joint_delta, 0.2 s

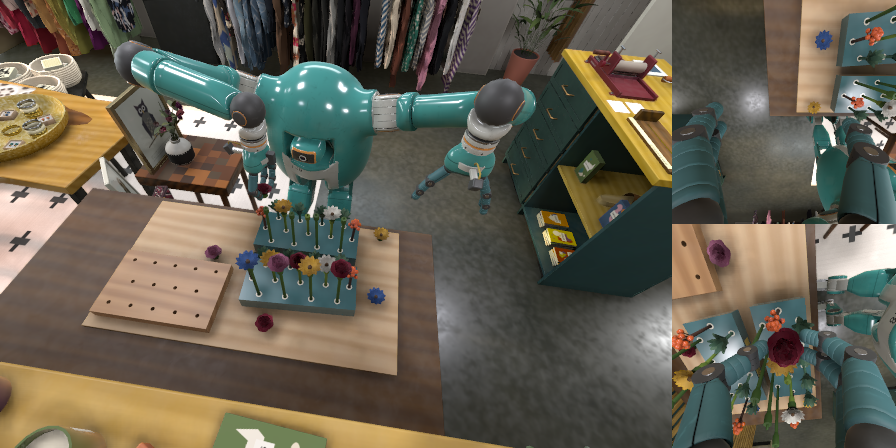R joints 140 57 -90 111 -58 84 82, 394 -65 215, 0 0 -100, -100 6 0, 32, tips 0 -25 145, 12 25 146, -12 25 146. L joints 136 94 -84 91 -66 115 -60, 426 395 324, 0 0 -100, 0 -100 0, 126, tips 0 75 145, 12 -74 147, -12 -74 147. Torso joints 432. Base. Camera 934 208 823, -61 -8 -79, -19 98 5

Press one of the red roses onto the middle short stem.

R514419516432516508522485t500511497i500492498m500491498 B500500500
